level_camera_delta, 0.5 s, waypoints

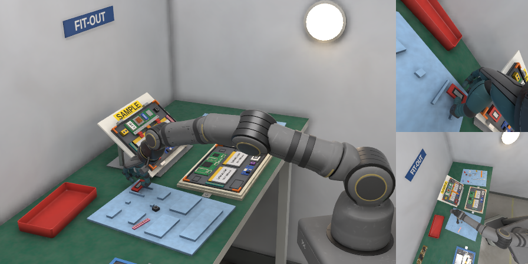R -197 742 1290, 8 99 14, -84 -1 55, 16, tips 14 19 91, 14 60 92, 6 36 62. Base. Camera 764, -1 41 91, 100 3 0

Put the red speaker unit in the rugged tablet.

R500510501499500498501t500499500i500500500m500500499 B500500500
